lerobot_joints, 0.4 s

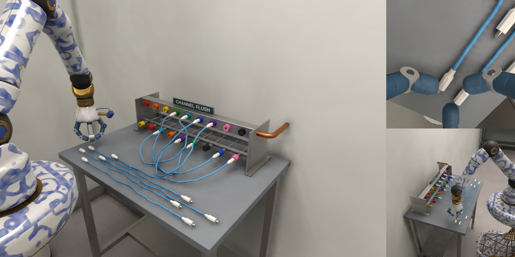R joints -25 37 11 109 -12 36 -138, 427 247 44, -1 -1 -100, -100 -4 1, 28, tips 0 -22 132, 19 11 132, -19 11 133. Torso joints 552. Base. Camera -45 -648 511, 71 58 -41, 63 -78 0
{"j1.pos": -24.9, "j2.pos": 37.0, "j3.pos": 11.4, "j4.pos": 108.9, "j5.pos": -12.0, "j6.pos": 35.7, "j7.pos": -138.2, "grip.pos": 20, "thumb_x.pos": 0.0, "thumb_y.pos": -21.7, "thumb_z.pos": 132.4, "index_x.pos": 19.4, "index_y.pos": 10.8, "index_z.pos": 132.4, "middle_x.pos": -19.3, "middle_y.pos": 11.3, "middle_z.pos": 132.7, "t1.pos": 551.7, "forward.pos": 0.0, "left.pos": 0.0, "turn_left.pos": 0.0}

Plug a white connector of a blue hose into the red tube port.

{"j1.pos": -25.5, "j2.pos": 37.4, "j3.pos": 11.4, "j4.pos": 108.8, "j5.pos": -12.1, "j6.pos": 35.0, "j7.pos": -137.5, "grip.pos": 20, "thumb_x.pos": 0.0, "thumb_y.pos": -21.6, "thumb_z.pos": 132.4, "index_x.pos": 19.5, "index_y.pos": 10.8, "index_z.pos": 132.4, "middle_x.pos": -19.9, "middle_y.pos": 11.1, "middle_z.pos": 132.1, "t1.pos": 551.7, "forward.pos": 0.1, "left.pos": -0.1, "turn_left.pos": 0.0}
